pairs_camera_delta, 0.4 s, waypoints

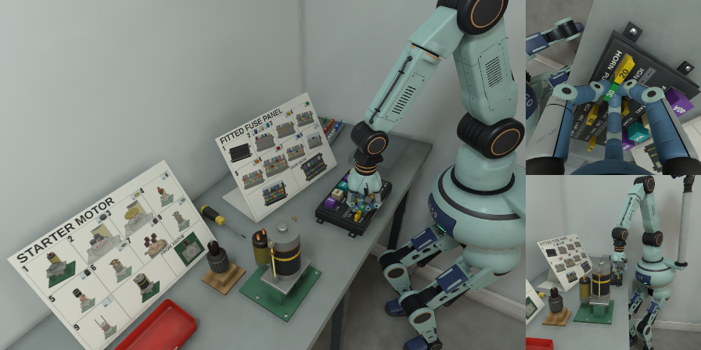R 299 100 1009, 10 77 62, -79 -32 53, 0, tips 0 -12 144, 5 4 144, -4 4 144. Base. Camera 774, -10 -79 -60

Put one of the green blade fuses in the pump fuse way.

position x=+0 y=-1 z=-1 rotation rx=+0.1 ry=+0.1 rz=-0.2 grip=+34 thumb thumb_x=+0 thumb_y=+15 thumb_z=-12 index index_x=-20 index_y=-13 index_z=-22 middle middle_x=+20 middle_y=-14 middle_z=-22 | base forward=+0 left=+0 turn_left=+0.0
